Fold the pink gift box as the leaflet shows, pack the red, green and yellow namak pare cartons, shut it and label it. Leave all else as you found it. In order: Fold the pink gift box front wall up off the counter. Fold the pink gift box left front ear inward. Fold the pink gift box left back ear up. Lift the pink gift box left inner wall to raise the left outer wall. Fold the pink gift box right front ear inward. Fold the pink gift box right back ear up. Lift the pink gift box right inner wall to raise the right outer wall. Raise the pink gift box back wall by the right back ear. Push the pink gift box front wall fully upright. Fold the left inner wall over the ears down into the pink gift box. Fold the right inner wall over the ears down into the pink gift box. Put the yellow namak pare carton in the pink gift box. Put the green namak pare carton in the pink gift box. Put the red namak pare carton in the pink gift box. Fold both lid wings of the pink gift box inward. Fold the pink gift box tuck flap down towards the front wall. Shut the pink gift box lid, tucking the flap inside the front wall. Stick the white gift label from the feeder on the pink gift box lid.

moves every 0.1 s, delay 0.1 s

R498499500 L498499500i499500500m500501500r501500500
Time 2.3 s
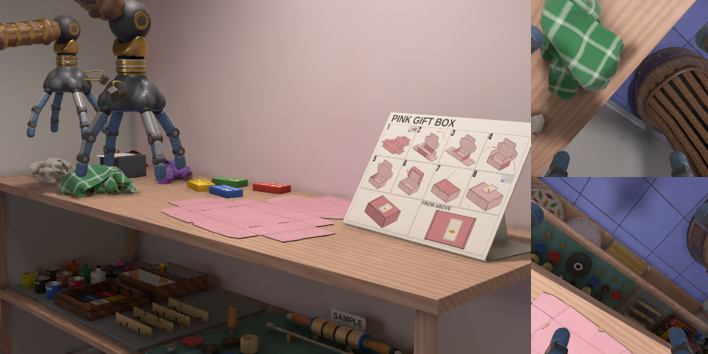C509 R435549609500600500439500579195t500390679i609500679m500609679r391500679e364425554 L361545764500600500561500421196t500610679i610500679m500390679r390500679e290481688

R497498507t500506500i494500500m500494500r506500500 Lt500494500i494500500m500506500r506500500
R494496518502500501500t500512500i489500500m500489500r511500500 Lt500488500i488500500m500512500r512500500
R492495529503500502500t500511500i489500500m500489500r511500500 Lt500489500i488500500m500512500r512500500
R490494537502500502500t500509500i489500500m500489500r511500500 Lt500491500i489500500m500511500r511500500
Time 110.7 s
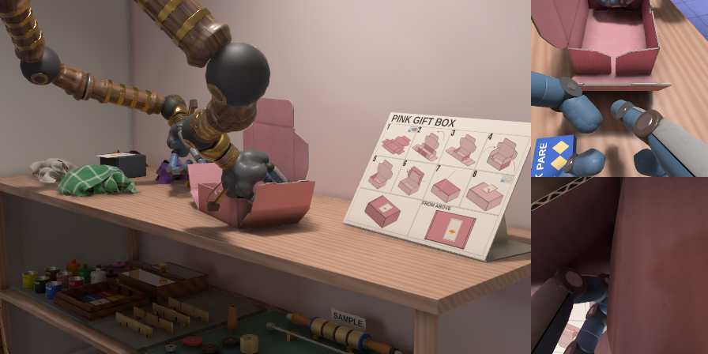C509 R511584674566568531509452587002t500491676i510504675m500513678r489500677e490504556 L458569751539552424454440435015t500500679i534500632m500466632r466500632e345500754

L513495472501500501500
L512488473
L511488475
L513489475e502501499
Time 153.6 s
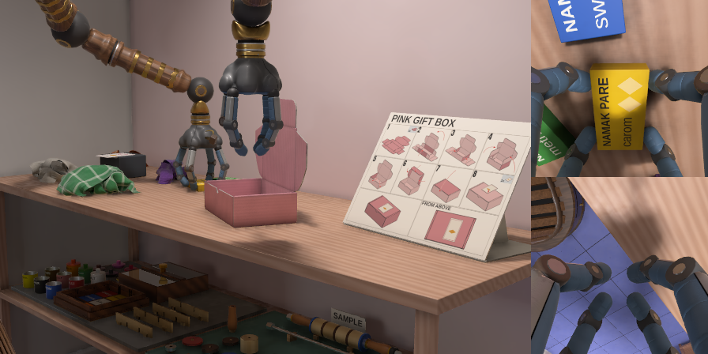C509 R494541618500600500580500440032t500474679i525500679m500526678r474500678e504424525 L452589801500600500466500406080t500550678i549499679m501451679r450501679e360473776

L499473499
L499464499500501500500i488503497m497508498r509498498e496481508
L499460494500505500500i488504497e496477509
L499460485500512500500e495478508
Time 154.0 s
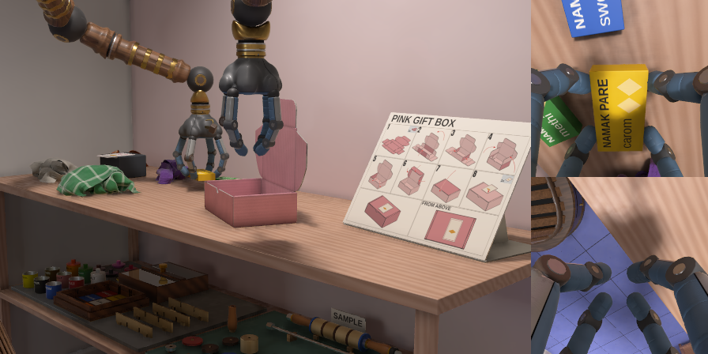C509 R494541618500600500580500440032t500474679i525500679m500526678r474500678e504424525 L452578801500600501465501406078t500549678i548498679m501452678r451502678e357468779

L500469474500517500500e496483506
L500482464499518501500e499491503
L499492457499518501500e503495502
L499497455500518500500i488505497r510497498e504497501
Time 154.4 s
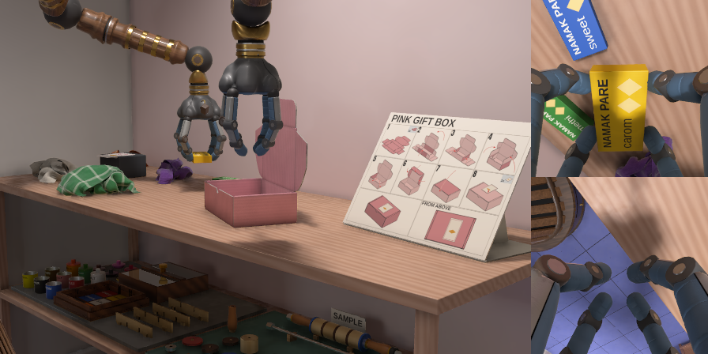C509 R494541618500600500580500440032t500474679i525500679m500526678r474500678e504424525 L452565790500600501445501416078t500549678i548498679m501452678r451502678e353460781

L499499455500518500500e505500500
L499499455499518500500e508500500
L499499454499518500500i488506496m497508498r509496497e511501500
L500498455499518500500e513501500
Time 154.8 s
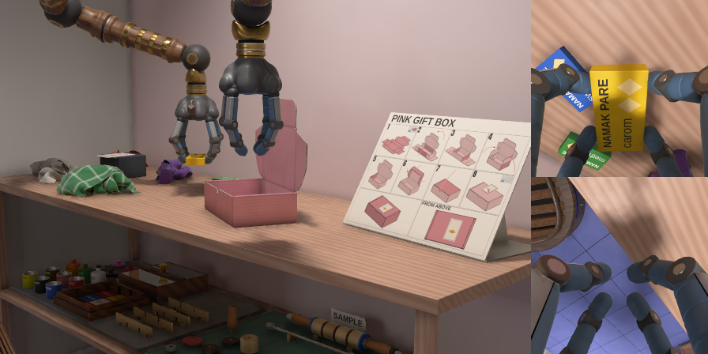C509 R494541618500600500580500440032t500474679i525500679m500526678r474500678e504424525 L452565771500600501424501435078t500549678i548498679m501452678r451502678e354459782

L500499455499518500500e515501500
L500499455500518500500e518500500
L501499455500518500500e521500500
L505498455499518500500i488507497m496508498r509496498
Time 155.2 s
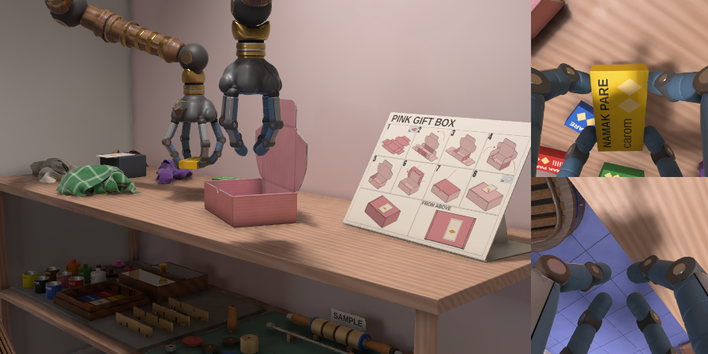C509 R494541618500600500580500440032t500474679i525500679m500526678r474500678e504424525 L452565751501600501409501459078t500549678i548499679m501452678r451501678e359458782

L510499457499518501500
L517499459500518501500
L522499461500518500500e542501494
L526498464499518500500e545501491
